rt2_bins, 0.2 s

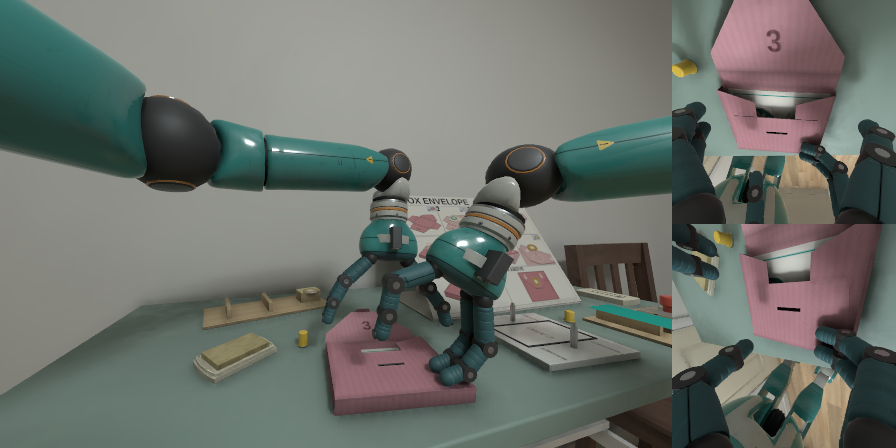R 459 -31 52, -14 54 -83, 22 -80 -56, 67, tips 0 -42 142, 12 41 143, -12 41 143. L 540 -7 51, -21 2 -98, 23 -97 -7, 126, tips 0 89 137, 12 -87 137, -12 -88 138. Base. Head 9 0. Camera 185 14 192, 99 15 0, 15 -99 0

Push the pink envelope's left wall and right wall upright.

0 128 128 128 128 128 128 103 128 128 128 128 128 128 128 128 128 131 130 136 128 128 128 0 128 128 128 128 128 128 128 128 128 128 128 128 128 128
